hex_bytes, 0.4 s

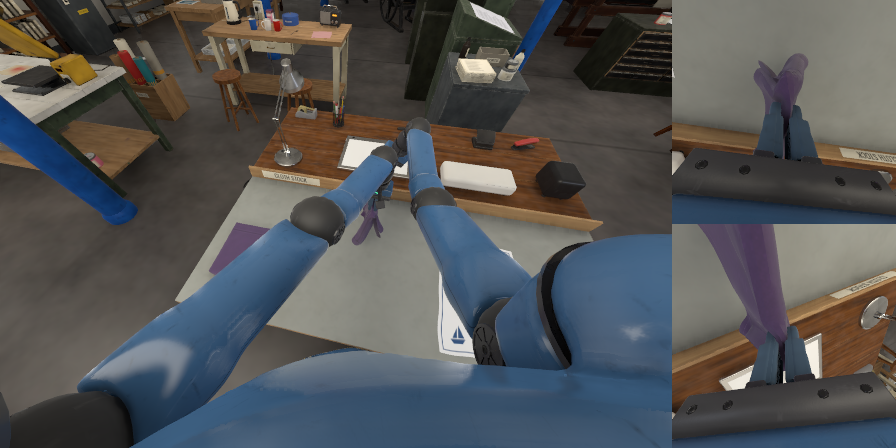R 184 621 709, -36 91 22, -89 -40 20, 10. L 134 629 519, 1 100 9, -98 -1 22, 10. Base. Head -11 55. Camera 1755, 0 82 57, 100 0 0

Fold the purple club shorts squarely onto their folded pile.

81F82781B7F77EB850EFA8108697F08067F5856F1E800800800800800
